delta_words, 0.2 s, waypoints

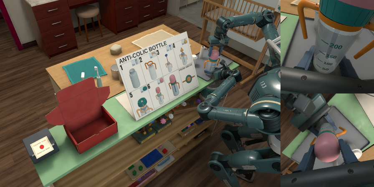R 468 772 1172, -1 100 0, -99 -1 -13, 52. L 466 901 1176, -49 38 79, 85 0 53, 52. Base. Camera 928, 0 69 72, 100 0 0

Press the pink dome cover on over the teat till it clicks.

R left 1 down 14 close 5 L right 0 tipaway 0 close 10 B500500500
